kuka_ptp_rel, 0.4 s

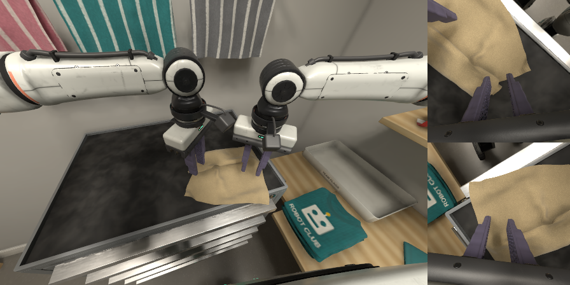R joints 106 44 -99 120 101 -86 -76, 379 -157 1015, 1 0 -100, 49 87 0, 32. L joints 103 14 -93 99 102 -88 -40, 402 3 1031, 1 0 -100, -83 56 -1, 31. Torso joints 402. Base. Head -8 45. Camera 150 -11 1373, 70 -10 -71, -14 -99 0

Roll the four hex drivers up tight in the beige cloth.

R: PTP_REL {A1 -2.51, A2 1.70, A3 -0.33, A4 7.26, A5 -3.21, A6 1.60, A7 -7.49}
R: GRIP(25.6)
L: PTP_REL {A1 -1.30, A2 2.21, A3 0.28, A4 4.45, A5 -1.16, A6 0.34, A7 -10.87}
L: GRIP(27.9)
